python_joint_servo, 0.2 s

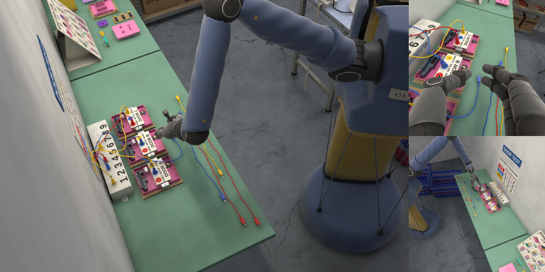R joints -22 135 -42 114 -63 4 -27, 200 -922 138, -59 -47 -65, -69 72 10, 21, tips 0 -22 177, 15 21 178, -15 21 178. Torso joints 608. Base. Camera 1211 -521 1375, -61 -15 -78, -14 99 -8
arm.servo_j([-0.379, 2.357, -0.737, 1.994, -1.093, 0.063, -0.479])
arm.gripper.move(0.021)
arm.move_thumb(0.000, -0.022, 0.177)
arm.move_index(0.015, 0.021, 0.178)
arm.move_middle(-0.015, 0.021, 0.178)
torso.move(0.608)
base.move(0.000, 0.000, 0.000)

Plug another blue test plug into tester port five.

arm.servo_j([-0.528, 2.347, -0.680, 2.017, -1.138, -0.029, -0.546])
arm.move_thumb(0.000, -0.023, 0.177)
